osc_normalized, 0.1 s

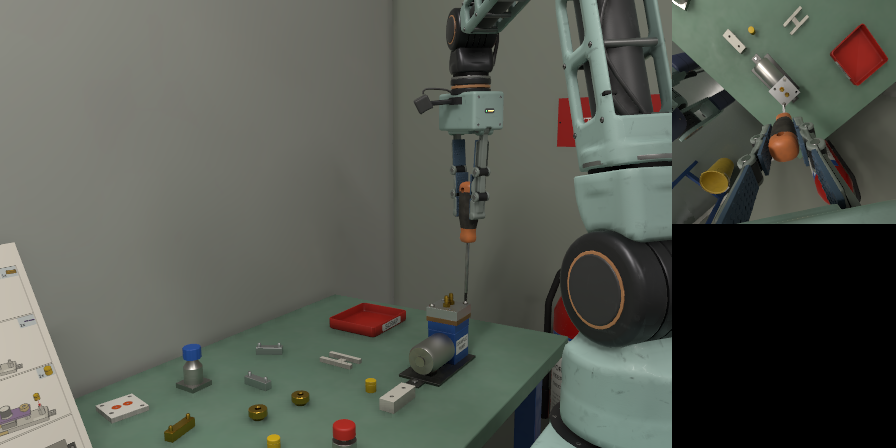R 345 -315 269, 0 0 -100, 88 -47 0, 30. Base. Camera -69 605 402, 59 -79 -16, -80 -60 -2

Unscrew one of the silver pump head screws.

[-0.001, 0.005, 0.002, 0.000, 0.001, -0.356, 0.70, 0.000, 0.000, 0.000]
